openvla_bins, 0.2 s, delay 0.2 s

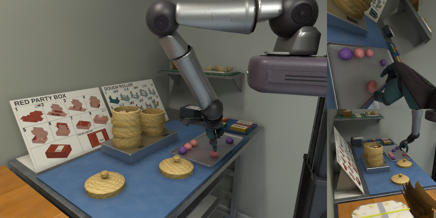R 217 155 983, 25 92 31, 5 -34 94, 28, tips 15 17 124, 15 77 125, 6 44 74, -10 40 66, -21 39 60. Base. Camera 471, 1 -97 -26

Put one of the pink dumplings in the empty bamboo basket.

128 131 128 128 128 128 75 128 128 128 128 128 128 128 128 128 128 128 128 128 128 128 128 128 128
